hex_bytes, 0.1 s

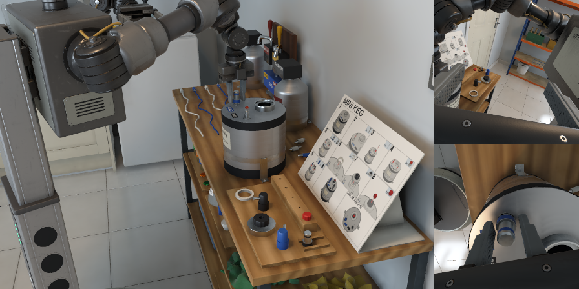R 35 604 1546, 0 100 0, 93 0 37, 34. L -252 346 1615, 47 11 -87, -87 -7 -48, 110. Camera 833, -2 45 89, 100 5 0

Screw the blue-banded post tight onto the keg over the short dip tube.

8008008008007FE7AFFFF800800800800800800000
